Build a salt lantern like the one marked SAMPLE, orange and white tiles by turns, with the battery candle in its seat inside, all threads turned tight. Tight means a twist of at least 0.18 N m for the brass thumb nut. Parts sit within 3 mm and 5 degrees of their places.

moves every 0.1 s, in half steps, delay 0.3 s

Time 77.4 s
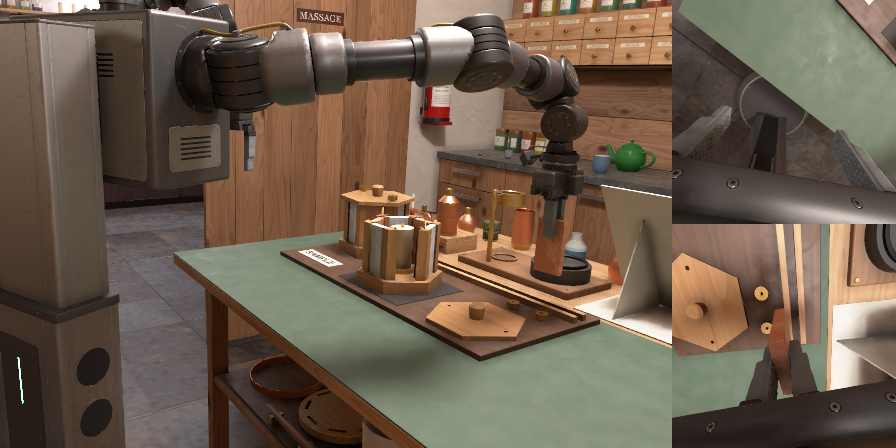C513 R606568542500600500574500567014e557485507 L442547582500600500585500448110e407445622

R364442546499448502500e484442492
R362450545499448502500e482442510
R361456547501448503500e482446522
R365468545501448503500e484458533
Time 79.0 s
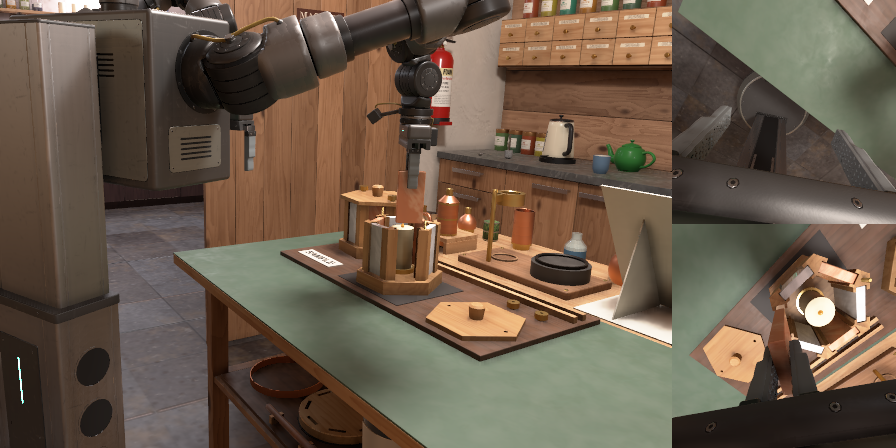C513 R541552564500600500495500600014e552465507 L442547582500600500585500447110e407445622

R498516499
R500514500
R498512499
R498516499
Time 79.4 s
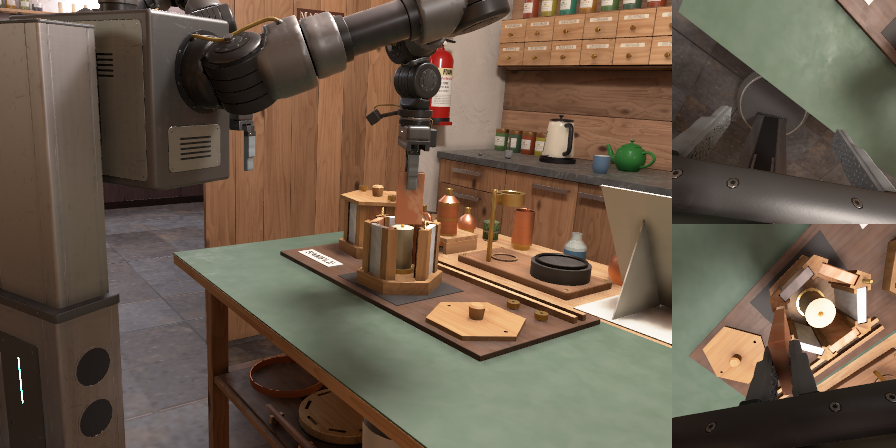C513 R541553564500600500495500600014e552465507 L442547582500600500585500448110e407445622

R498524499
R500536500
R500554500
R500572500e507534519
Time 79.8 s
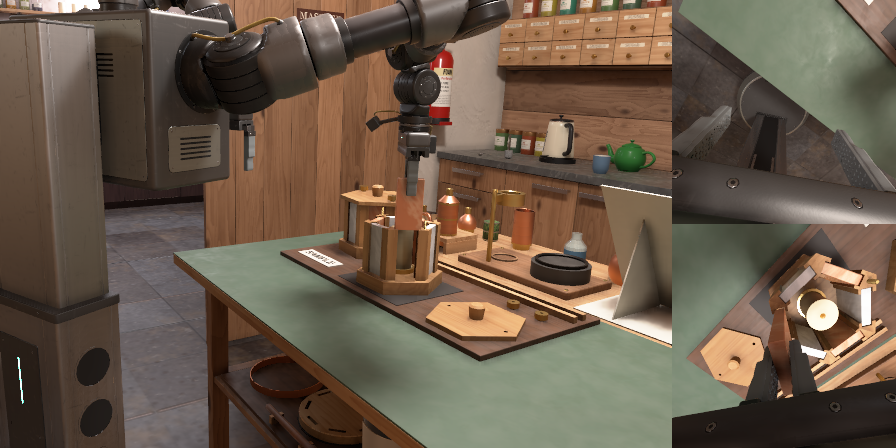C513 R540556564500600500495500600014e553467508 L442547582500600500585500448110e407445622

R497582501e509546520
R497582501e511560516
R498568499e510558511
R500552500
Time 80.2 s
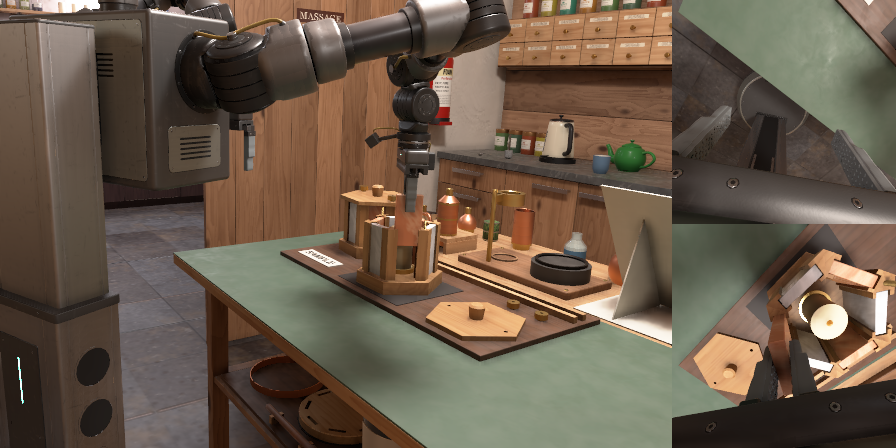C513 R540564564500600500495500600014e554473510 L442547582500600500585500448110e407445622

R500534500
R498522499
hold
hold
